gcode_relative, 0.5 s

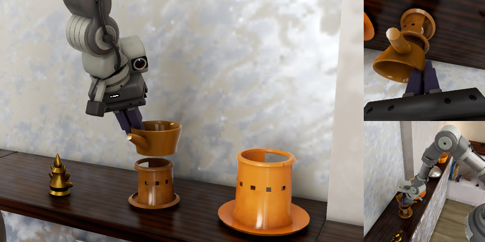R 560 -158 944, 49 -19 -85, 1 98 -22, 9. Camera -305 -379 1152, 97 14 -21, 15 -99 0

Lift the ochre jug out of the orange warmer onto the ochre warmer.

G91 G1 X0.6 Y1.2 Z-18.5 A-0.2 B0.0 C0.3 S0.0
